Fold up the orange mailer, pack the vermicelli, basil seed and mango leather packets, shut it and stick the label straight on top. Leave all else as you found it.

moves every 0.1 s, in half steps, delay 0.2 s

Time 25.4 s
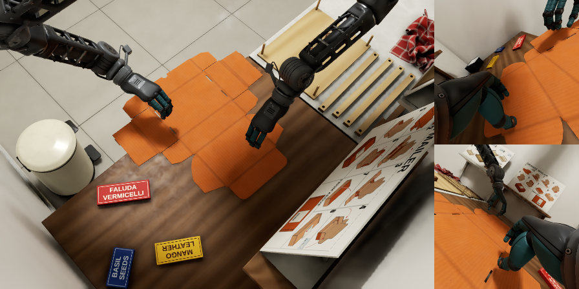C565 R466760406538589476576455453041t515519624i521575625m504576625r488576622e400654388 L539761384499600494568505574049t515485624i521421625m504421625r488420622e622671449

R468512613497502497500 L455500542507538496500
R470516606497502495500 L455500544507536496500
R474524595496502493500t500501500i500499500m500499500r500499500 L457500543507536494500
R487532563494502491500t500511500i500489500m500489500r500489500 L465504533507530496500
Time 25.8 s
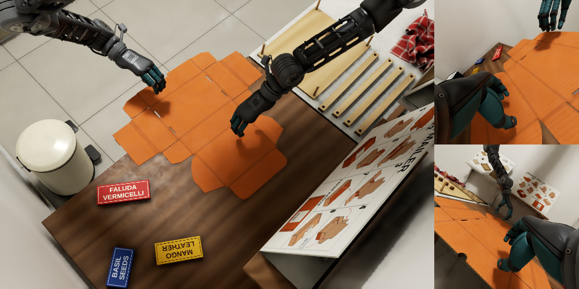C565 R459763429541587473573451453042t515519624i521575625m504576625r488576622e406660405 L530761393502600499585499553049t515485624i521421625m504421625r488420622e622669438

R498540525491500490500t501508499i500496499m500498499r500494500 L480512519505518497500
R506546499491500488500t500504500i500496500m500496500r500496500 L490516509502510500500
R513542486493500489500t500502500i500496500m500495500r500496500 L493516506502506500500
R526528473496500493500i500497501m500496501 L497510505
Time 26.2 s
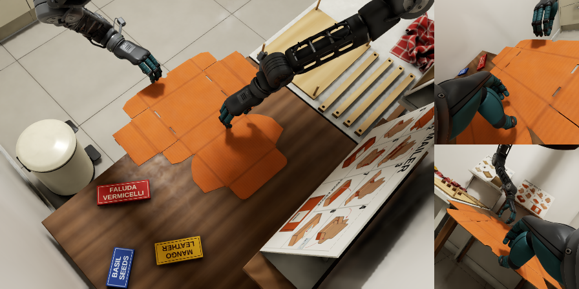C565 R458770437549581468568442455029t515526624i521569625m504571625r488569622e421670417 L525763398504600502592495539049t515485624i521421625m504421625r488420622e619668430

R531512459497500497500i500496500m500495500r500494500
R523492466498504499500t500503500i500495500m500495500r500494500
R508476484500508500500t500498500i500495500m500495500r500494500
R498468499500512502500i500495500m500495500r500494500e462478487
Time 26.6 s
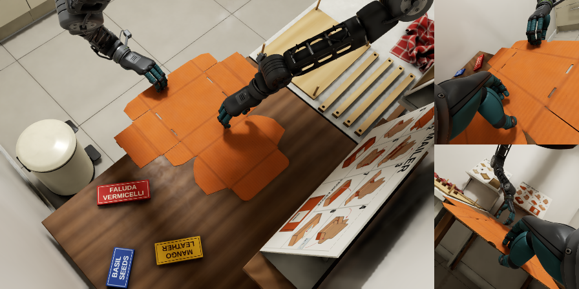C565 R464772430551578465565438456021t515528624i521563625m504563625r488562622e425673415 L524764398505600502592495538049t515485624i521421625m504421625r488420622e619668429

R490464502500512500500i500495500m500495500r500494500
R491462504500512500500i500495500m500495500r500494500
R491468504500510500500i500495500m500495500r500494500
R496482501500506500500i500494500m500495500
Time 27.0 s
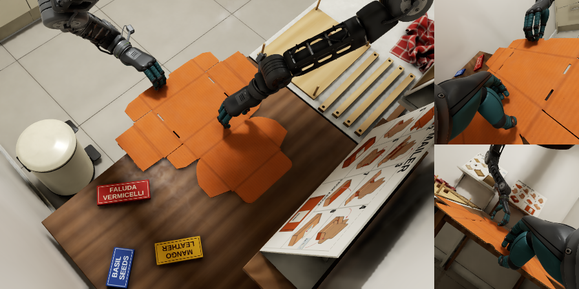C565 R463766431548579462562439451018t515525624i521558626m504558625r488555622e417668413 L525764399505600502592495538049t515485624i521421625m504421625r488420622e619668429

R500494498i500494500m500495500
Rt500507499i500496498m500498499
Rt501516497i499492497m500496498
Rt500506501i500499500m500498500
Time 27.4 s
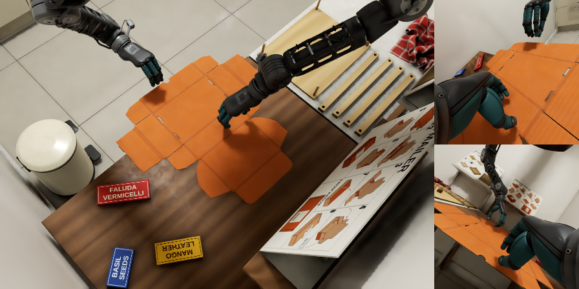C565 R462763431547579461560439449011t515526624i521551625m504552625r488552622e415667413 L524764399505600502592495538049t515485624i521421625m504421625r488420622e619668429

Rt500503501
Rt499501502
R502500500t500505500
R506500492t500506500
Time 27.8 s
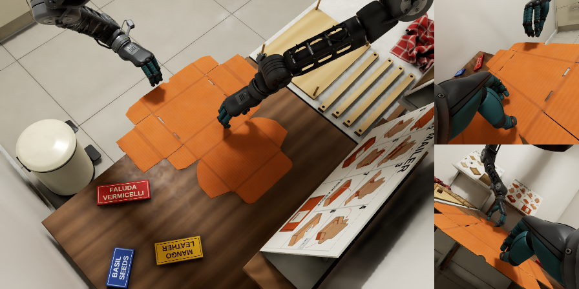C565 R462763431547579461560439449001t515534624i521550625m504551625r488551622e416667414 L524764399505600502592495538049t515485624i521421625m504421625r488420622e619668429

R511500487t500506500 L500504500e499500494
R512500483t500505500 L500516500e492504494
R511500485t501509497i500495498m500498499 L500528500
R506500490t502520492i499488495m500494497 L499534502
